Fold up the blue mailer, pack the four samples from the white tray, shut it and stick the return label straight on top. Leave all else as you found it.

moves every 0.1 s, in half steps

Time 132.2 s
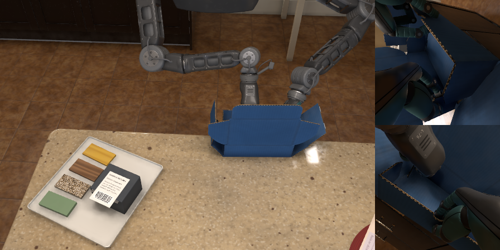C548 R556773514498600505498505400000t515546622i523558624m506558624r490543556e469736555 L587771484523567430597483516000t511462624i526450624m506451624r490457556e661704578

Lt507460478i495510495
R498512500
Li496512494m498517490
Li496514493
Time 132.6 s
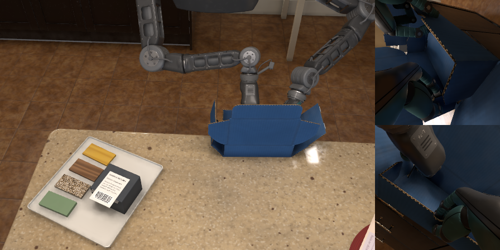C548 R556773514497600504498504400000t515545622i523558624m506558624r490543556e469736555 L587771484523567430597483516000t511462624i524448624m506450624r490457556e661704578

hold
R498512500502500500500
R498514500504500500500 Lt508461478i497515492
R498514498
R498516498506502501500 Li496514493
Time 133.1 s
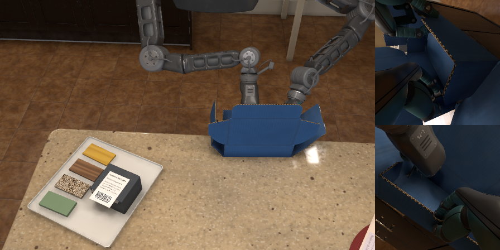C548 R556773514498600506498506400000t515545622i523558624m506558624r490543556e469736555 L587771484523567430597483516000t512462624i526449624m506451624r490457556e661704578

L502514502494500501500i494510496
L504516502482500500500i496513494
L504516504470500501500i499517491
L504518504466500499500i497515492
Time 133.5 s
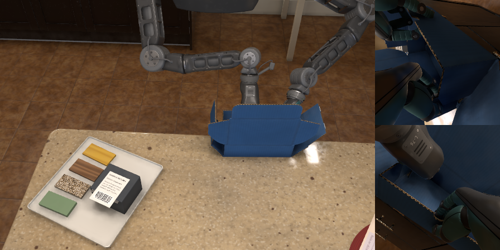C548 R556773514497600507497507400000t515545622i523558624m506558624r490543556e469736555 L587771484522559422597486517000t511462624i524449624m506450625r490457556e660707583

L504516504472500499500t508461478i496513494
L506512499i499516492m498518489
L508512497496498498500
hold
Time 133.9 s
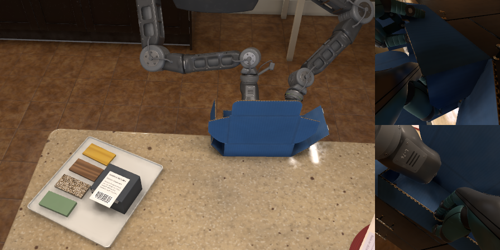C548 R556773514497600507497507400000t515545622i523558624m506558624r490543556e469736555 L586771485522549416598488519000t510461623i521449624m506450625r490457556e658713589

hold
L508512497
L508512497500500500500
L508510495508500499500
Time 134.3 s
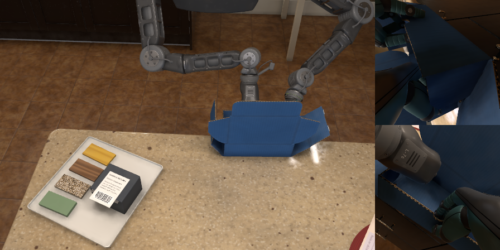C548 R556773514497600507497507400000t515545622i523558624m506558624r490543556e469736555 L586772485522550416598488519000t510461623i520449624m506450625r490457556e658713589

L508508495516500499500
R498514500 L507506493522498498500
R498516500502500500500 L508504495522498498500t510461478m498519487
R498516500508500499500 L508506497516500499500
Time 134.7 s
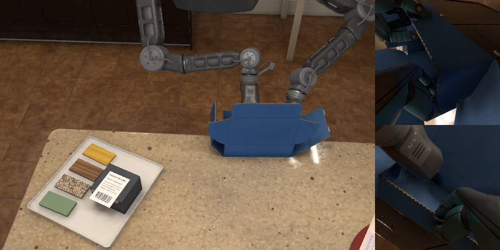C548 R556773514498600508498508400000t515545622i523558624m506558624r490543556e469736555 L587771485523560424597485518000t511461623i520449624m506450625r490457556e661706582

R498516498514500501500
R498516496518500500500e503494494
R498516496518500500500e503488488
R498516496518500500500e501486486
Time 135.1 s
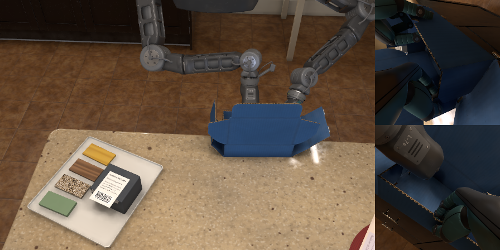C548 R556773513498598519498518402000t515545623i523558624m506558624r490543556e470734554 L587771485522561424597485517000t511461623i520449624m506450625r490457556e661705581

R498516498516500501500e501488488
R498516500512500501500e501494494
Re500500498
Lt509461478m498519488
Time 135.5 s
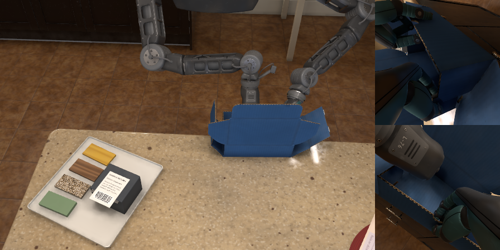C548 R556772513498597524498524403000t515545623i523558624m506558624r490543556e470732551 L587771485522561424597485517000t511461623i520449624m506450625r490457556e661705581

hold
hold
R499518506496502500500
R499516508490502501500
R499516510486502501500 L504510500
